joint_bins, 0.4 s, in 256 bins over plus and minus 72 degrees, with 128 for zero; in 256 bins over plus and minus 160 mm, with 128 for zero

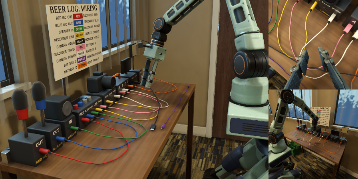R joints 58 23 41 113 7 43 -76, 486 -102 118, 22 27 -94, 77 -64 0, 31. Torso joints 280. Base. Camera 87 1077 480, 35 -89 -30, -93 -35 -3

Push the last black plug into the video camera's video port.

126 121 143 146 132 123 111 57 128 128 128 128
